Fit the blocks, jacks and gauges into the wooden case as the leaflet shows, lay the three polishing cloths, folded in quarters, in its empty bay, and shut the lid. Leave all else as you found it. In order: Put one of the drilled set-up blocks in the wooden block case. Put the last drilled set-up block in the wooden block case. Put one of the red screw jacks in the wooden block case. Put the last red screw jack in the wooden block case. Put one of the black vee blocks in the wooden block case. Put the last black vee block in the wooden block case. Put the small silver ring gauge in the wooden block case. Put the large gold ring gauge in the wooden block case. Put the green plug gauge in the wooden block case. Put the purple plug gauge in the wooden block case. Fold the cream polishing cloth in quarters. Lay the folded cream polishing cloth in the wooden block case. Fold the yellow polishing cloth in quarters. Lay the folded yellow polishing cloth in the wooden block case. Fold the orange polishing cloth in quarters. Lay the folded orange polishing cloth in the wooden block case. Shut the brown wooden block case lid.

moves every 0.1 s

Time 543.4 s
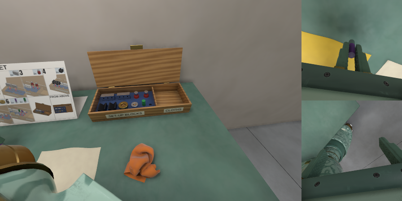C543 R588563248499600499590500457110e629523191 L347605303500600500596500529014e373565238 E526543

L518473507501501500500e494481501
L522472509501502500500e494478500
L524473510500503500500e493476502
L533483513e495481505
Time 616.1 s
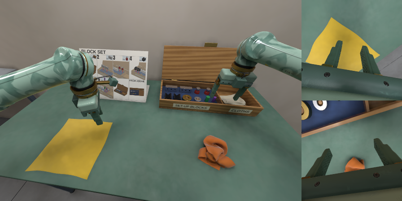C543 R585586345500600501598500481090e621538282 L450586317500600500533500406040e390547287 E500543

B488557490
B487559490
B487560489
B488560489
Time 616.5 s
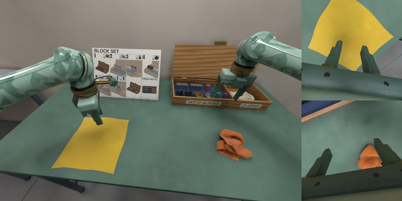C543 R585585345500600501598500481090e622538283 L450586317500600500533500406040e390547287 E500543

B488559490
B488558490
B488557490
B488555490
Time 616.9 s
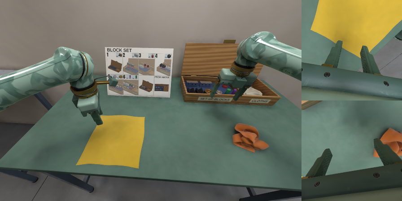C543 R585586345500600501598500481090e621538283 L450586317500600500533500406040e390547287 E500543

B489554490
B490552491
B490549492
B490545492
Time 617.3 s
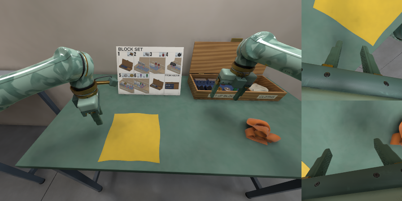C543 R585586345500600501598500481090e621538282 L450586317500600500533500405040e390547287 E500543

B491542493
B492538493
B493534494
B493530495
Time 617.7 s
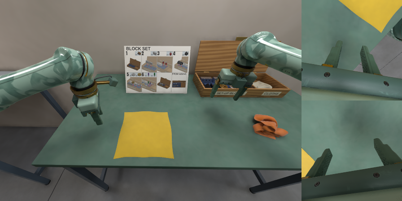C543 R585586345500600501598500481090e620538282 L450586317500600500533500406040e389547287 E500543

B494525496
B496521496
B497516497
B498510498
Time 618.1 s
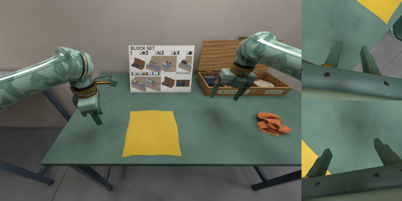C543 R585586345500600501598500481090e619538281 L450586317500600500533500406040e388547287 E500543

B499505499
hold
hold
hold
hold
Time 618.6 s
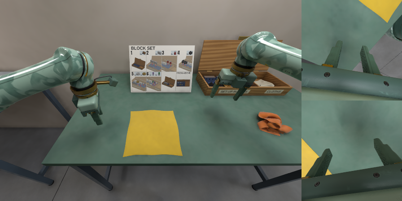C543 R585586345500600501598500481090e618538281 L450586317500600500533500406040e387547287 E500543

R491503496500493500497 L504503501500501500500
R483507494500485500493 L509506502500503500500
R480508493500482500500 L511507503500504500500
R479508493500482500497 L511507503500503500500
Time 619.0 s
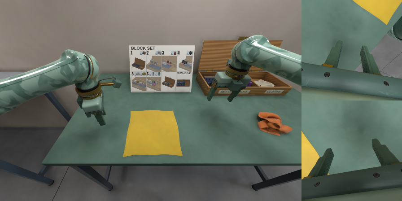C543 R579588343500600501600500499083e618540282 L453588318499600500529500404040e390549289 E500543

R479508493500482500500 L511507502500503500500
R479508493500482500496 L511507502500503500500
R479508493500482500500 L511507503500503500500
R479507493500482500496 L510507503501503500500
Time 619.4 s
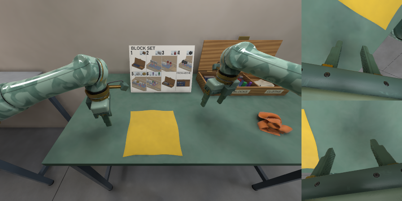C543 R570592340500600500597500526076e615542285 L458591320499600500525500403040e394551292 E500543

R480508493500482500500 L510507503501504500500
R480508493500482500497 L511507502500504499503
R480508493500482500500 L511507503500503500500
R480508493500483500496 L510507503500503500500
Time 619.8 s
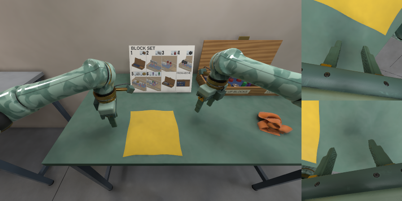C543 R561595338500600500586500551069e612546287 L463595321499600500520500402043e398554294 E500543

R480508493500483500500 L510507502500503500500
R479508492500482500497 L511507502500503500500
R479507493500482500500 L511507503500504500500
R480508493500483500496 L511507503501504499500
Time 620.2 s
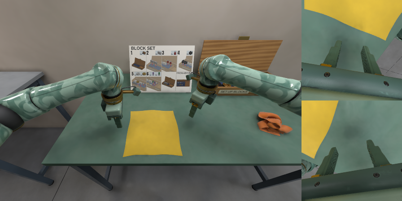C543 R552599335500600500569500572062e608549290 L468598323499600500515500401043e403556296 E500543

R480508493501482500500 L510507503501503499500
R480508493501482500497 L510507502500503500500e511510503
R479508493500482500500 L511507502500503500500
R480507493500483500496 L511507503500503500500
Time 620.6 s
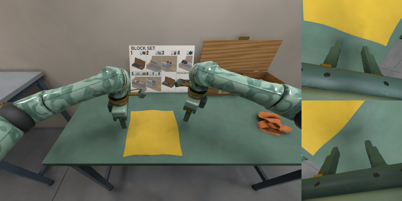C543 R544602332500600500550500587055e604552293 L471601324500600500511500401043e407560297 E500543

R479507493500483500500 L510507503500503500500
R479508493500482500497 L511507502501504500500
R480508493500482500500 L511507502501504500500
R480508493500482500496 L511506503500503500500
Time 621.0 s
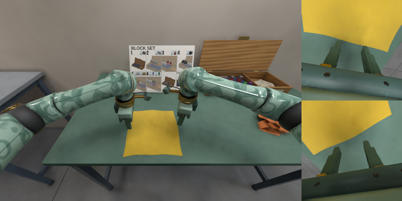C543 R534606329500600500522500598048e598556296 L477604325499600500504500400043e412563298 E500543

R480508493500482500500e485513505 L510506503500503500500
R481507494500484500500e486513504 L510506502500503499500
R488504496500490500500 L506504501
R496501498 L502501500500501500500
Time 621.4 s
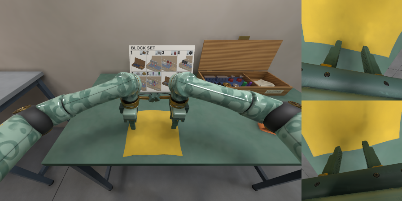C543 R527609327500600499500501600044e592560298 L481607326500600500501500400043e416565299 E500543

hold
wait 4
L500499500
hold
hold
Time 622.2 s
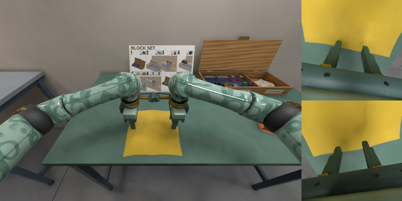C543 R527609327500600500499500600044e592560298 L481607327500600500500500400043e416565299 E500543

hold
R500509499 L500510500
R500519499501500500500 L500520500
R500524499 L500524501501500500500
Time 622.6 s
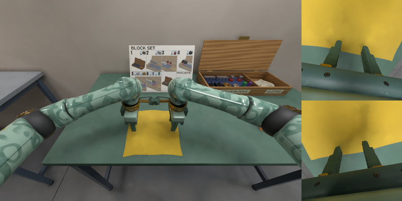C543 R527615326500600500499500600044e592563297 L481612327500600500501500400043e416568298 E500543

R500522499 L500522501e503520492
R500513499 L500514499
R500504499
hold
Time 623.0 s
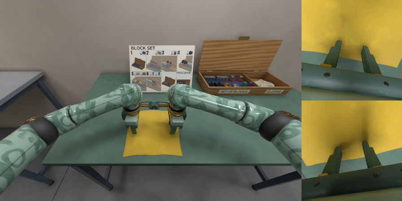C543 R527620326500600500499500600044e592567295 L481617327500600501501501400043e417574296 E500543

hold
L500500500
hold
R499500500 L500501500
R499503499 L500503499
R500505499500501500500 L500504499
